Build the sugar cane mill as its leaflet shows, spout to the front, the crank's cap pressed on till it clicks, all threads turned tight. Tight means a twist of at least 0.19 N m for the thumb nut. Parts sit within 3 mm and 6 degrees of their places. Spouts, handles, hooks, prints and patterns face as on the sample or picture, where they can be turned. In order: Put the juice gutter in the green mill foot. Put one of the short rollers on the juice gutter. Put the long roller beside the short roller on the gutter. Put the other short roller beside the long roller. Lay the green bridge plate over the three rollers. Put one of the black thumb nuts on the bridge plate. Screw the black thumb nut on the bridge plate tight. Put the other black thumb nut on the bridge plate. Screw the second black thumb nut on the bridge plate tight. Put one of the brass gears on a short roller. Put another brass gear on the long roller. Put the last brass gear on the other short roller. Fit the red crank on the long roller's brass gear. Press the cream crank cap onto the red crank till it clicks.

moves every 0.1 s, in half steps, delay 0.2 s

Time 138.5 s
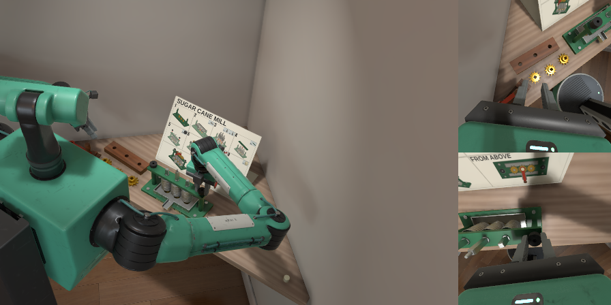C545 R506830526500600499586500449027e554769447 L401818582540591509522499402029e297737544

R502498496500558500500
R502498496500558500500
R502498496500558500500
R502498496500558500500
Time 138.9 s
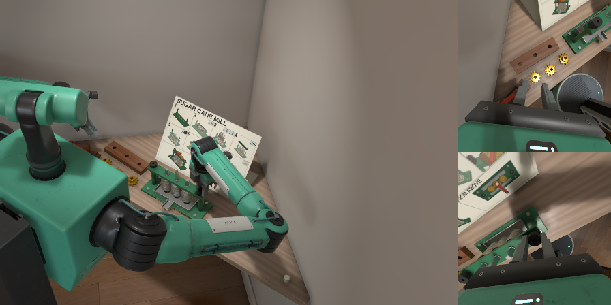C545 R506830526500600499553499415027e553772446 L401818582540591509522499402029e297738544

R502498496500560500500
R502498496500560500500
R502498496500560500500
R502498496500556500500
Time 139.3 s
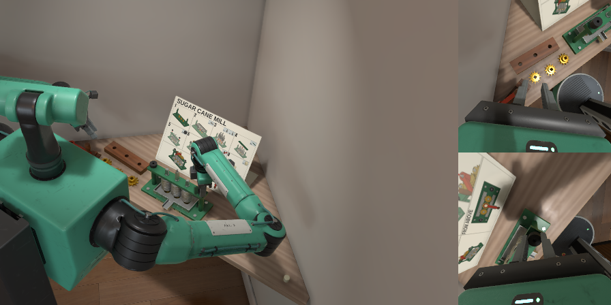C545 R506830526500600499511499401027e552775445 L401818582540591509522499402029e297738544

R500498496500484500500
hold
hold
hold
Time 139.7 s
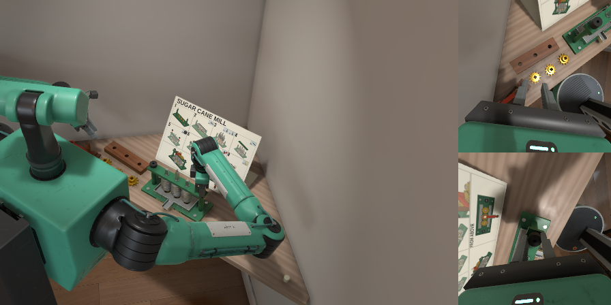C545 R507830526500600499500499400026e551777445 L401818582540591509522500402029e297738544

hold
R500498496500498500515
R500496496
hold
hold
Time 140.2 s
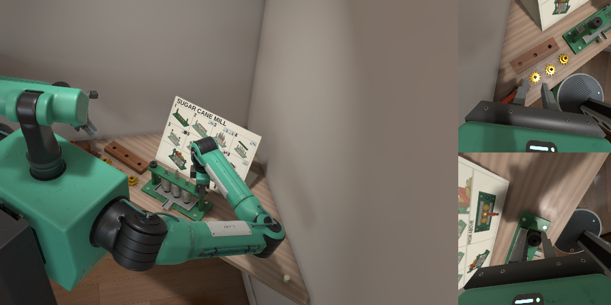C545 R507830526500600499501499400039e551777445 L401818582540591509522500402029e297738544

hold
hold
hold
R500480496
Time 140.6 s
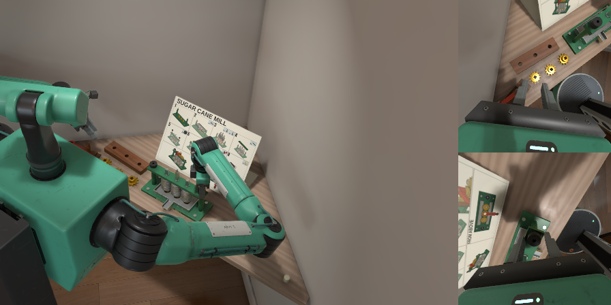C545 R506830526500600499501499400041e551777445 L401818582540591509522500402029e297738544

R506460492
R527454473500498494500
R547456448501494488500 L502496496
R563464435501494486500 L510488490
